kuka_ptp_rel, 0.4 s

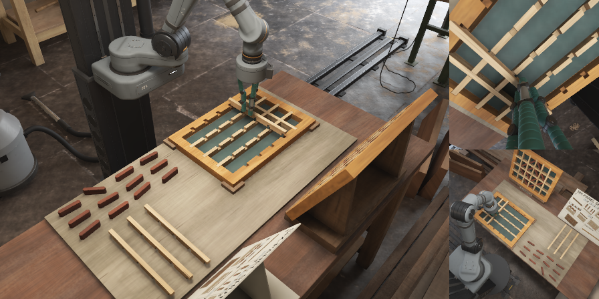R joints -34 13 17 125 -12 44 9, 460 189 75, 0 0 -100, 0 -100 0, 20. Torso joints 652. Base. Camera 1186 -688 963, -50 52 -69, 72 70 1

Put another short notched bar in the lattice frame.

PTP_REL {A1 -0.19, A2 0.10, A3 0.47, A4 0.36, A5 0.26, A6 -0.97, A7 0.37}
GRIP(14.1)
